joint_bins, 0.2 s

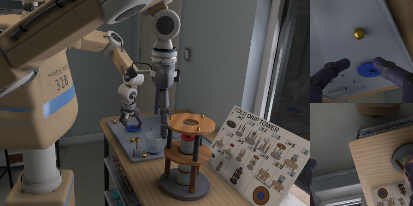R joints 125 22 -103 104 -84 32 80, 367 -187 410, 0 0 -100, 0 100 0, 126, tips 0 -74 146, 0 74 147. L joints 79 54 -123 101 -64 -36 125, 319 489 92, 11 41 -91, -96 27 0, 32, tips 0 25 146, 0 -24 146. Torso joints 662. Base. Camera 273 -857 687, 11 94 -33, 99 -10 5

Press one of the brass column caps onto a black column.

128 128 127 127 128 128 127 255 128 128 128 128 128 128 128 127 128 127 127 128 128 66 128 128 128 128 128 128 128 128 128 128
